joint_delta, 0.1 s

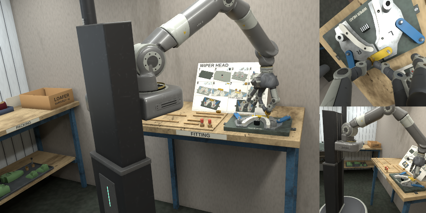R joints 14 54 10 80 -30 58 -94, 687 -99 78, -5 -5 -100, 17 98 -5, 3, tips 0 -15 174, 30 109 169, 0 11 176, -30 109 169. Torso joints 852. Base. Camera -561 -864 523, 59 76 -27, 77 -63 -9

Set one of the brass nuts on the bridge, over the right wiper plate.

R500501501501501499500497t500502500i500501499m500498499r500500500 B500500500
